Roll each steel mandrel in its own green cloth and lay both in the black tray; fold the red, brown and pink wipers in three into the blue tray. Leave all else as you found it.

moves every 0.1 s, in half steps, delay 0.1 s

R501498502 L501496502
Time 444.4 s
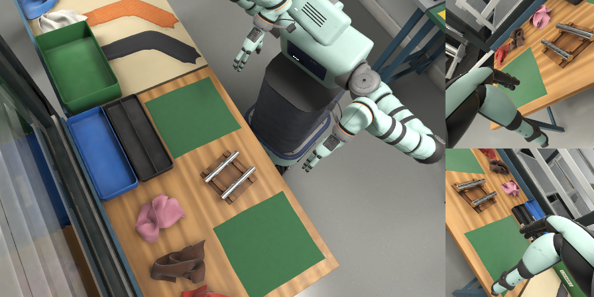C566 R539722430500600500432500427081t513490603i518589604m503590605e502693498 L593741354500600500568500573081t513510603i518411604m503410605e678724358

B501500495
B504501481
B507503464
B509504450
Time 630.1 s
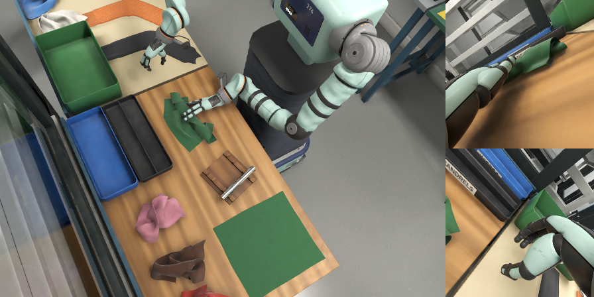C566 R459758447500600500413500450040t512513605i518565605m503566606e480679525 L497791418447585493562544565026t546413562i522380581m504369583e584745383

L484506489m499506507
L484506489m500506507
L485506490
L484506489m500507507
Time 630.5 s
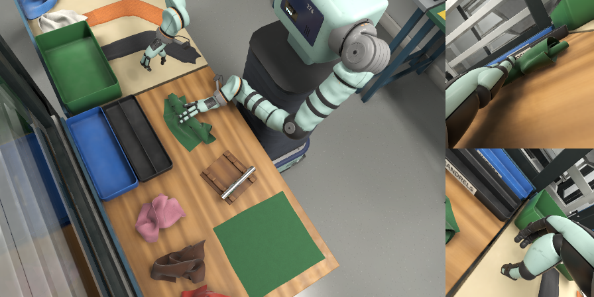C566 R459758447500600500413500450040t512513605i518565605m503566606e480679525 L494791415447584493562544565025t546413562i522380581m503370584e582744383

L484506489
L484504489
L484504489m499506506
L482504490m499504504
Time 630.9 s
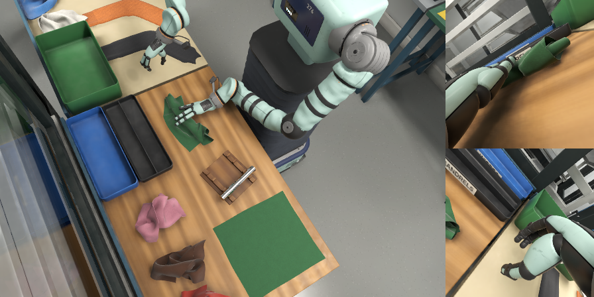C566 R459759447500600500413500450040t512513605i518565605m503566606e480679525 L490791413447585493562544565023t546413562i522380582m504373587e580743382

L484504489
L483504487m500501502
L483506487
L484504489m500501502
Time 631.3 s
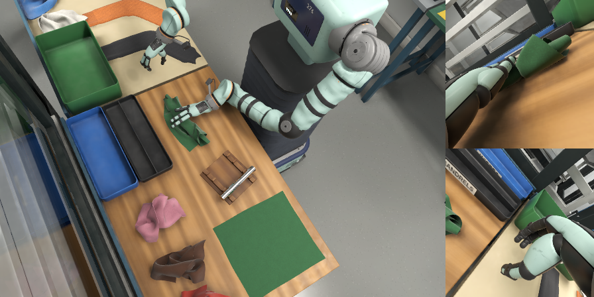C566 R459758447500600500413500450040t512513605i518565605m503566606e480679525 L486791410447585493562544565023t546413562i522380582m503374588e577741382

L487504489m500501502
L488506491m500500501
L491504493
L493504497m500501501
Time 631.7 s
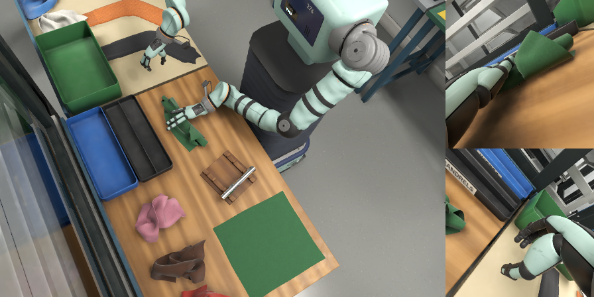C566 R459758447500600500413500450040t512513605i518565605m503566606e480679525 L483791408447585493562544565024t547412562i522380582m503372587e575740382

Lt500501501
Lm500501501
Lt500501502m500501500
hold
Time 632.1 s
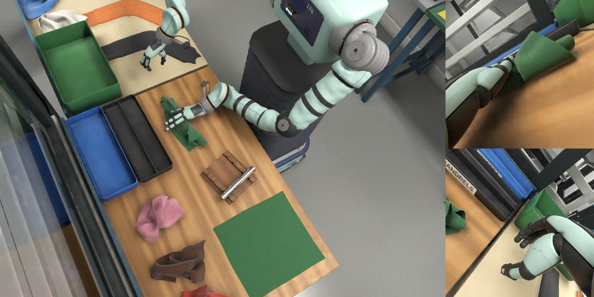C566 R459758447500600500413500450040t512513605i518565605m503566606e480679525 L482791408447585494562543565023t547413562i522380582m503374589e575739382

Lm500500499
Lt498500501m500496494
Lm501495493
Lm501496492
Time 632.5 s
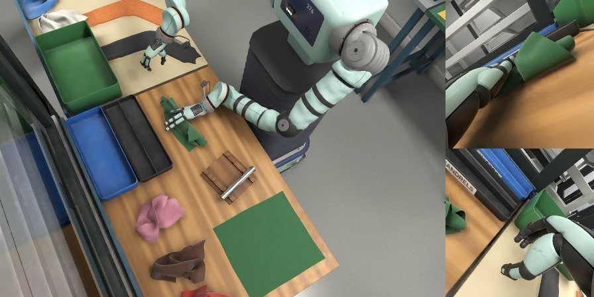C566 R459758447500600500413500450040t512513605i518565605m503566606e480679525 L482791408447585494562543565024t548413563i522380582m503374590e575739382

Lm500499496
L502496499t499500501m500499495
L502492499m500499499
L503490501m500498500
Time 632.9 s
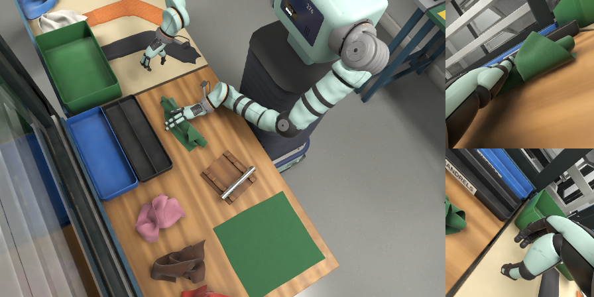C566 R459759447500600500413500450040t512513605i518565605m503566606e480679525 L482791408447585494562543566024t546413562i522380582m504372584e575739382

L505482501m500499500
L512476505t501500500m500502503
L520478509
L525482515t501500499
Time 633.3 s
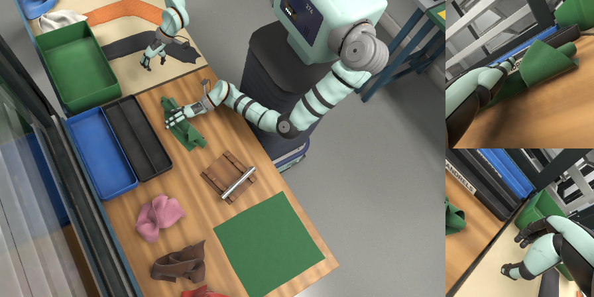C566 R459759447500600500413500450040t512513605i518565605m503566606e480679525 L483788408448585494562543566025t546413563i522380582m504370584e576740381

L530488519t501500499
L531494521t500500499e514508501
L531498521
L529500518
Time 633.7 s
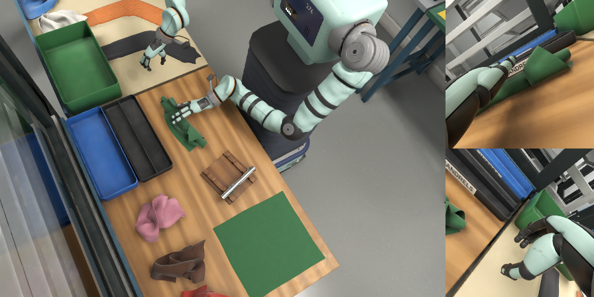C566 R459758447500600500413500450040t512513605i518565605m503566606e480679525 L489785412448585494562543566025t547413562i522380582m504372586e580742380

L523502515
L517506509
L509508504
L505508501
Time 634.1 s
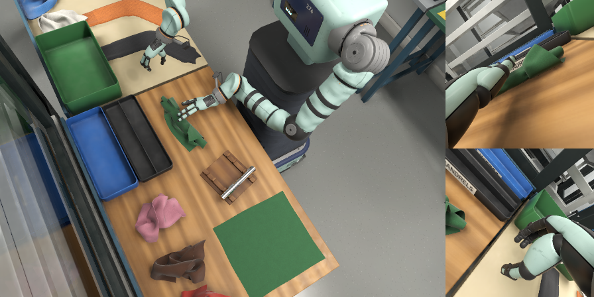C566 R459758447500600500413500450040t512513605i518565605m503566606e480679525 L493787415448585494562543566025t547413562i522380582m504372586e583744382

hold
hold
hold
L502500499
L502502499
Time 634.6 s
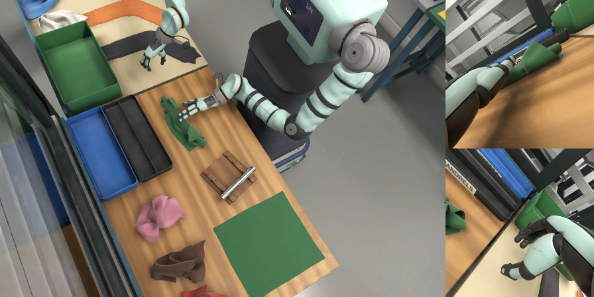C566 R459759447500600500413500450040t512513605i518565605m503566606e480679525 L494788416448585494562543566025t547413562i522380582m504372586e583744382

L502502499
L503504501
L502506499
L498506497
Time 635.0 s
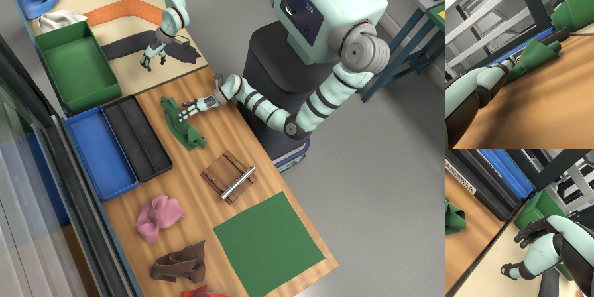C566 R459759447500600500413500450040t512513605i518565605m503566606e480679525 L494789416448585494562543566025t547413562i522380581m504371585e583745383

L494506494m499502502
L490506492i500501501m498502503
L488504491m498503505
L484504489m498504506
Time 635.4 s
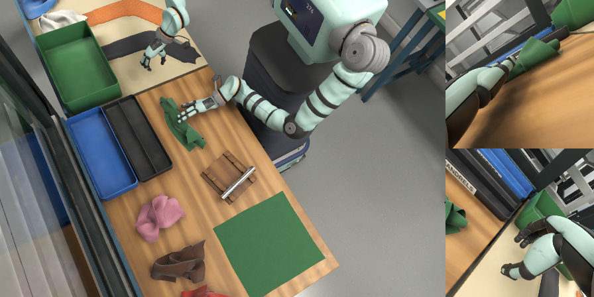C566 R459758447500600500413500450040t512513605i518565605m503566606e480679525 L492790415447585494562544565027t547413562i522378580m505368582e582744383

L482504490i500502503m498506508
L484504489m498506508
L484506489m499507509
L482506490m499507509
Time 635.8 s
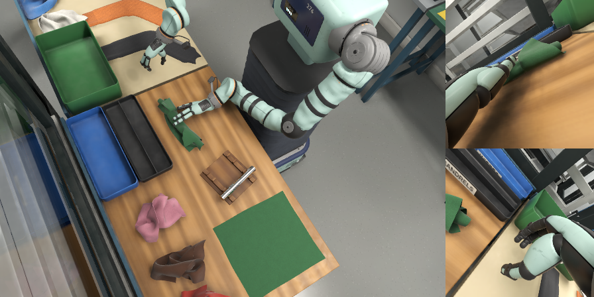C566 R459758447500600500413500450040t512513605i518565605m503566606e480679525 L489790412447584493561544565027t547413562i522379581m504367580e580743383

L482504490m499508510
L482506490m499508510
L484506489m499509510
L484506489i500500499
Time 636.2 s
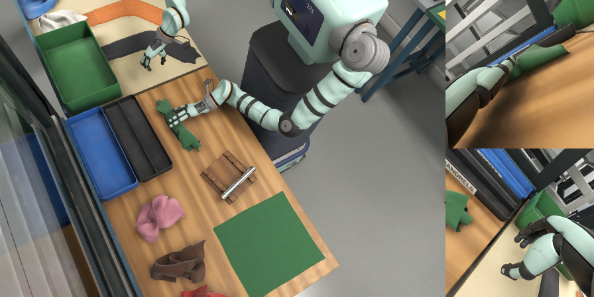C566 R459758447500600500413500450040t512513605i518565605m503566606e480679525 L485790410447584493561544565027t547413562i522380582m504368582e577742383

L481506488m499510509
L481506488i500499499m499508508
L484506489m499507506
L484504489m499505505
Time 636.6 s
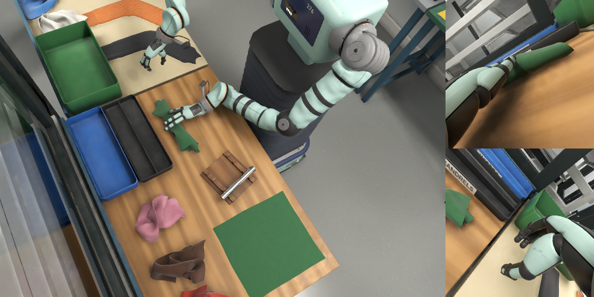C566 R459759447500600500413500450040t512513605i518565605m503566606e480679525 L481791407447584493562544565023t547413562i522380581m503374588e575740383

L484504489
L484504489m500502503
L486504492
L491504493
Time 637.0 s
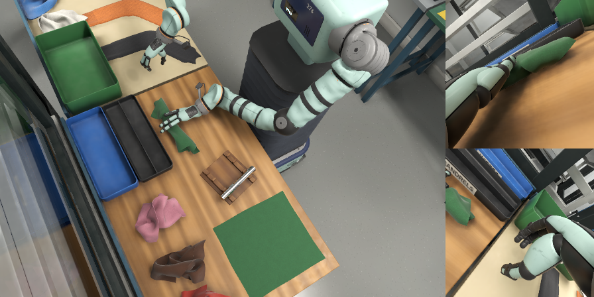C566 R459758447500600500413500450040t512513605i518565605m503566606e480679525 L477791405447585493562544565023t547413562i522379582m503375589e572738383

L496504498m500502503
Lm500501502
L500506500
Lm500503503
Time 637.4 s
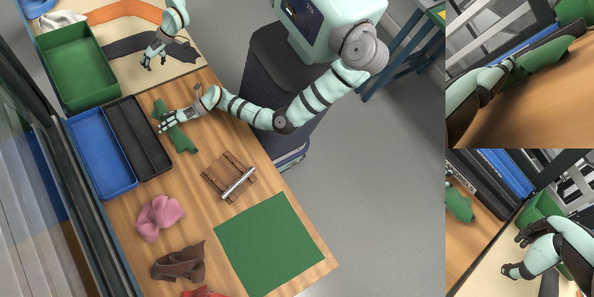C566 R459758447500600500413500450040t512513605i518565605m503566606e480679525 L476791404447585493562544565025t547413562i522379582m503372587e571738384

L501506502m500503503
L501504502
L503496501
L505484501
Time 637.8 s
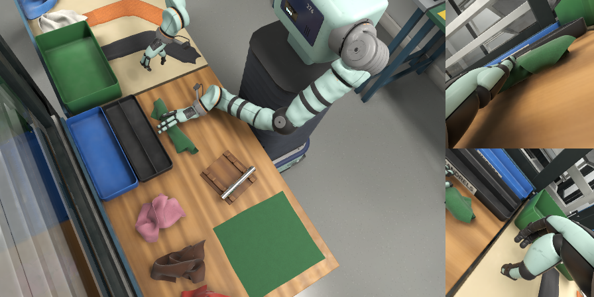C566 R459759447500600500413500450040t512513605i518565605m503566606e480679525 L475791404447585493562544565025t547413562i522379582m504372586e571738384

L508468505
L512458505m500499499
R505494497 L521456497500502500500m500498497
R507494491 L532458491499502498500m500498497e521496464
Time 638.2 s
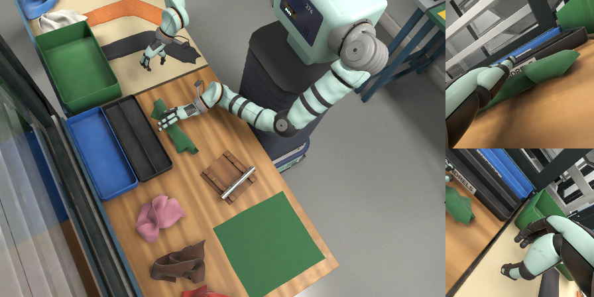C566 R459759447500600500413500450040t512513605i518565605m503566606e480679525 L477785405448585494562543566024t547413562i522379582m504374588e573738381

R505496485 L542462480498502497500
R505496481501498502500 L548466471497502495500m500499499
R507494477 L554468466496504493500
R509494476500498500500 L556470462496504493500e544490448
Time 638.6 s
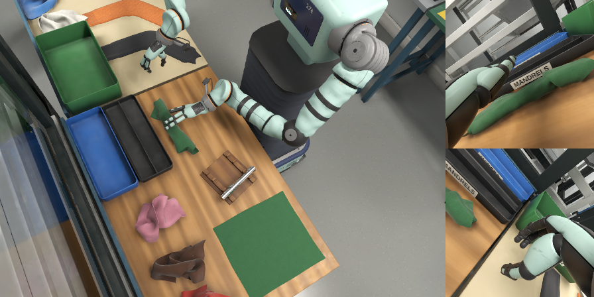C566 R460758444500600500414500449040t512513605i518565605m503566606e479680523 L485777401450586494564542564025t547413562i522379582m504372586e580738372

R510496473 L554470461494504494500e540486450
R510496473498496501500 L549470464494504494500e536484455
R510496471 L547468465494504494500e536482458
R510498466500496500500 L544468465494504494500e537478460
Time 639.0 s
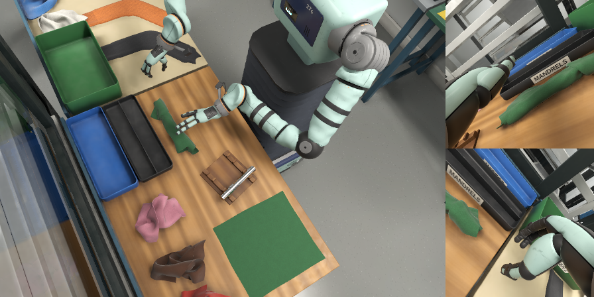C566 R461758439500600500415500448040t512513605i518565605m503566606e479680518 L496771393454588492569541560025t547413562i522379582m504371585e590736361

R513498462500496500500 L543468463492504495500e535476461
R513498460500496500500 L544470460492504495500e535472461
R516500456500496500500 L544472460491504493500e535470461
R516500453498494501500 L542472461491504493500e533466462
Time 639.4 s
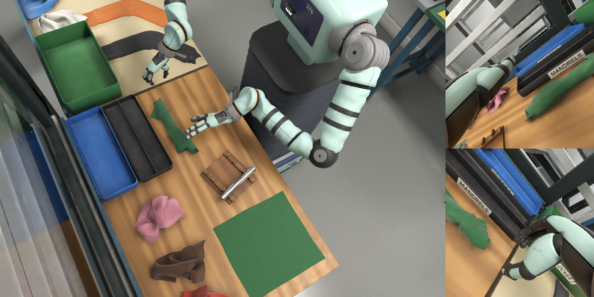C566 R463758430500600500416500445040t512513605i518565605m503566606e478682511 L506764384457590489572542555025t547413562i522379582m504371585e598730352

R516500453 L540474462494504494500
R518502452500496500500i500501500 L538474461494504494500
R519502449500494500500 L537476457492504495500
R520504444500494500500t500498500i500502500m500502500 L538478454492504495500e539452468
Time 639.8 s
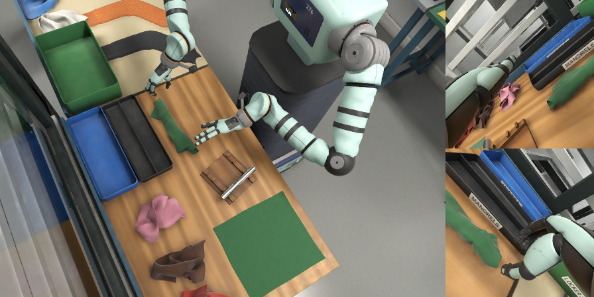C566 R466759420500600500418500442040t512513605i518566605m503566606e478684501 L515759375460591486576541551025t547413562i522379582m504371585e606723344

R521504441498494501500 L540480453492502495500e538448470
R523506440498496501500i500502500m500502500 L538482454493502497500e539448475
R525508444498496501500t500498500 L530486464493502497500
R522512447i500502500m500502500 L522488475
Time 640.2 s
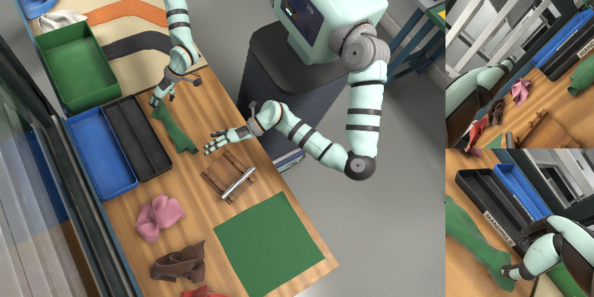C566 R471761406500600500421500439044t512511605i518568605m503567606e481687489 L523755365463591482578541547025t547413562i522379582m504371585e616712338

R519518458 L512492488
R515522470t501499500 L503496498
R509520480
R507516489e511510479
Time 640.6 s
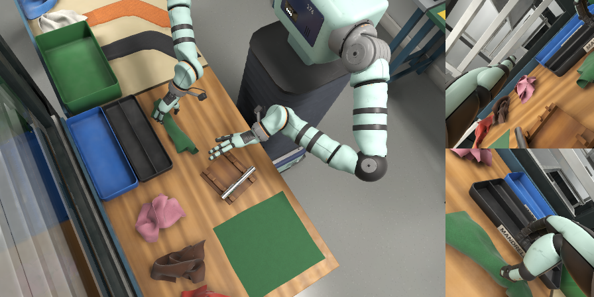C566 R475765396500600500421500438047t512510605i518569605m503569606e485692480 L526754361463591481579541546025t547413562i522379582m504371585e619708336

R504508495t500499500
R503500501
hold
hold
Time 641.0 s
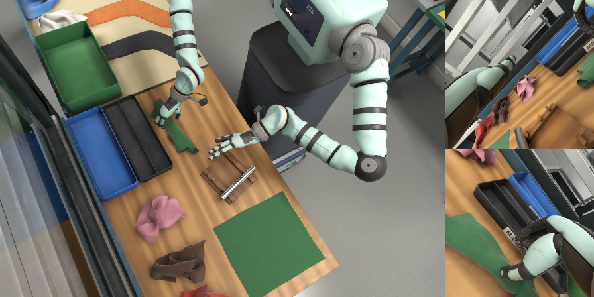C566 R475768394500600500421500438048t513509605i518569605m503569606e486693477 L526754361463591481579541546025t547413562i522379582m504371585e619708336

hold
hold
R500498504 L500496504
hold
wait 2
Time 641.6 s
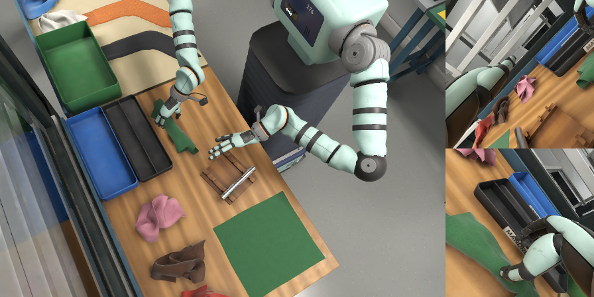C566 R475768395500600500421500438048t513509605i518569605m503569606e486693477 L526754361463591481579541546025t547413562i522379582m504371585e619708336

R500500504i500501500m500501500
R500506504t500498500i500502500m500502500
R501510506
R503514505
R503518505
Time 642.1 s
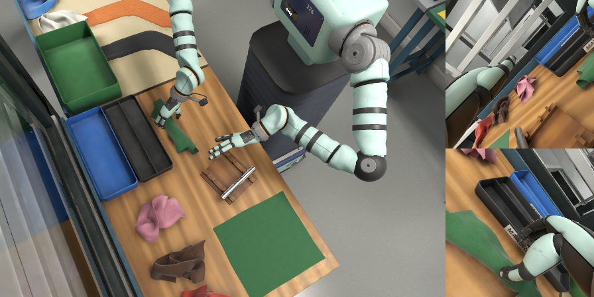C566 R475770395500600500421500438050t513508605i518571605m503571606e486694478 L526754361463591481579541546025t547413562i522379582m504371585e619708336

R503522505
R502524503
R501522502500500500500
R502520503
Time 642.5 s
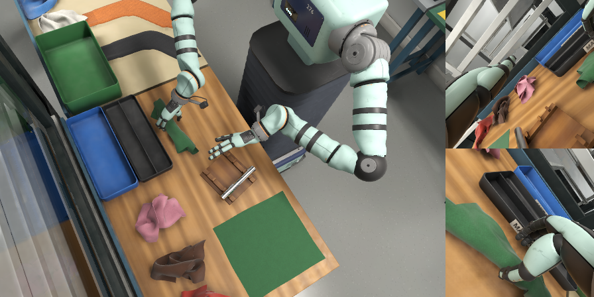C566 R476775395500600500421500438051t513507605i518571605m503571606e488698477 L526754361463591481579541546025t547413562i522379582m504371585e619708336

R502516503
R499512503
R499508503
hold
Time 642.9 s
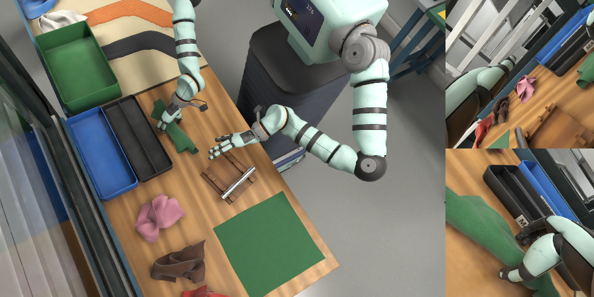C566 R476779395500600500421500438051t513507605i518571605m503571606e489701477 L526754361463591480579541546025t547413562i522379582m504371585e619708336

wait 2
Rt500502500i499499500m500499500
Rt500510499i499494499m500496499
Rt500503500i500498500m500499500
Rt501511499i500492499m500495499
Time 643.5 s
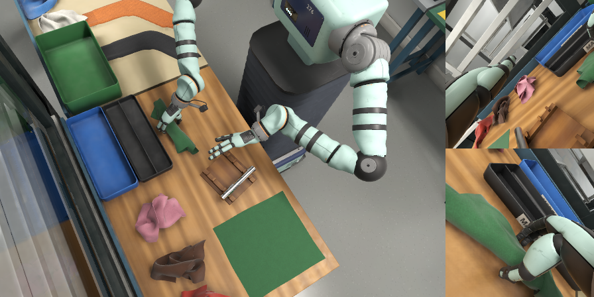C566 R476780395500600500421500438047t513510604i517569605m503570605e489701477 L526754361463591481579541546025t547413562i522379582m504371585e619708336

Rt500500501i500498500m500498500
Rt500505500i500496500m500498500
Rt500512497i500492499m500495499
Rt501514497i500491499
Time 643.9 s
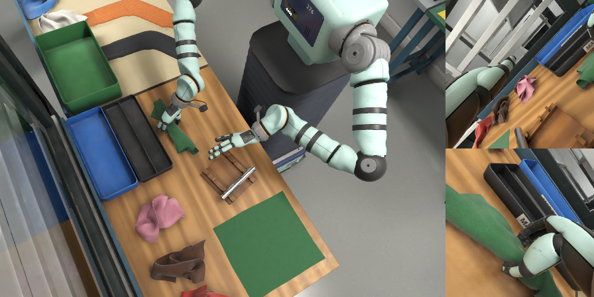C566 R476780395500600500421500438037t513516605i518564605m503567605e489701477 L526754361463591481579541546025t547413562i522379582m504371585e619708336

Rt501517496i500489498m500493499
Rt501508498i500494499
Rt501512497i500490498m500494500
Rt501510497i500491498
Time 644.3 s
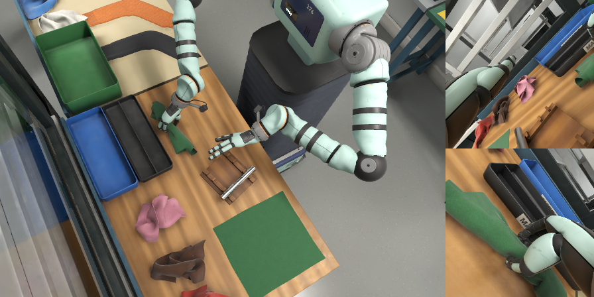C566 R476780396500600500421500438022t513525603i518559605m503560604e489701477 L526754361463591481579541546025t547413562i522379582m504371585e619708336

Rt501517495i499487497m500494499
Rt501519494i499486496m501493498
Rt502521493i499485496m501493498
Rm500492498
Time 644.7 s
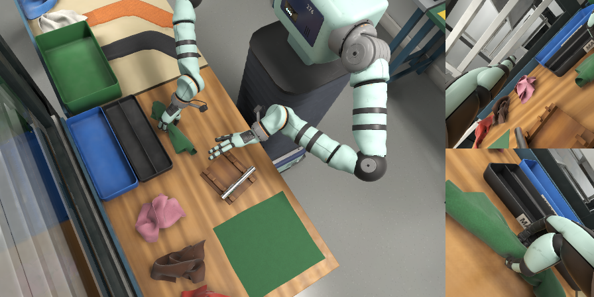C566 R476780395500600500421500438021t513525604i517557605m503559605e489701477 L526754361463591481579541546025t547413562i522379582m504371585e619708336

Ri500485496m500492498
Rt502522492i500484495
Rm500492498
hold
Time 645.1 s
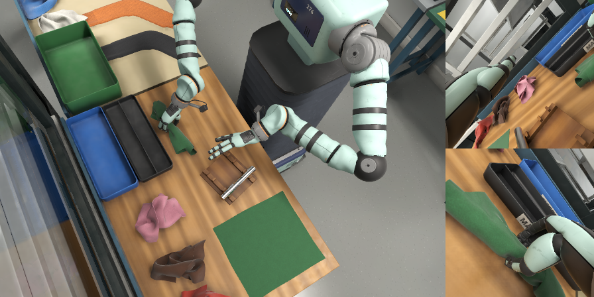C566 R476780395500600500421500438020t513524604i518557605m503558605e489701477 L526754361463591481579541546025t547413562i522379582m504371585e619708336

hold
hold
hold
Rm501492497
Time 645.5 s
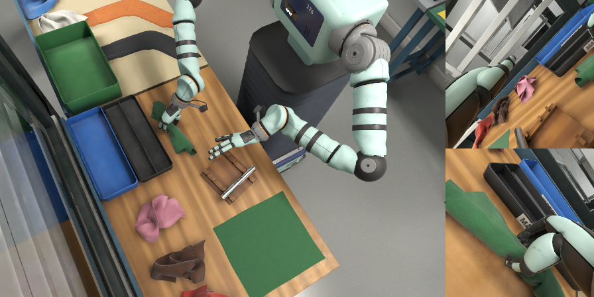C566 R476780395500600500421500438020t513524604i518556605m503557605e489701477 L526754361463591481579541546025t547413562i522379582m504371585e619708336

hold
hold
hold
hold
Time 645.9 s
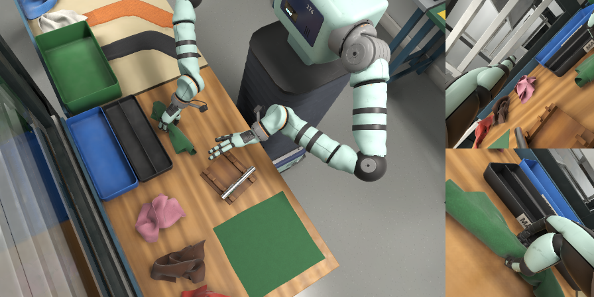C566 R476780395500600500421500438020t513524604i518556605m504557605e489701477 L526754361463591481579541546025t547413562i522379582m504371585e619708336

hold
hold
hold
hold
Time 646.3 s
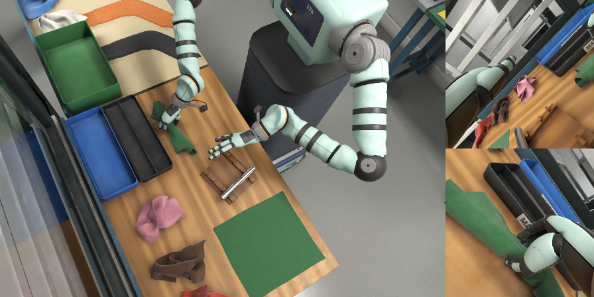C566 R476780395500600500421500438020t513524604i518556605m504557605e489701477 L526754361463591481579541546025t547413562i522379582m504371585e619708336

Rt502523491
hold
hold
hold
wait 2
